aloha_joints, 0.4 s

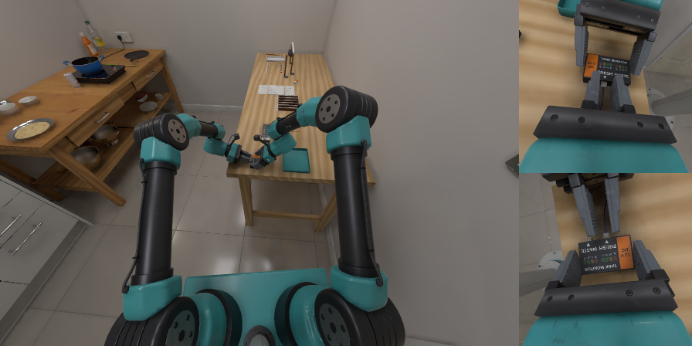R joints -7 55 88 44 34 70, 668 -30 25, 13 69 -71, 98 -18 0, 80. L joints -2 64 71 52 68 53, 681 19 30, -16 -91 -38, -98 18 0, 20. Camera 46 -5 695, 62 -4 -78, -6 -100 0
[-0.035, 1.125, 1.232, 0.911, 1.187, 0.926, 0.21, -0.129, 0.957, 1.536, 0.762, 0.596, 1.223, 0.85]

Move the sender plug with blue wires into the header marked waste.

[-0.037, 1.129, 1.232, 0.914, 1.183, 0.924, 0.21, -0.128, 0.957, 1.535, 0.766, 0.597, 1.221, 0.70]
